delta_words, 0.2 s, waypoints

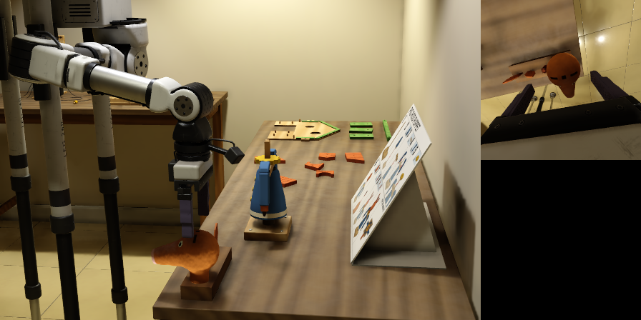R -94 446 1233, 0 100 0, -18 0 -98, 110. Base. Camera 594, -1 26 97, 100 2 0

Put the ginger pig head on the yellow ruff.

R right 2 down 13 near 5 tipaway 0
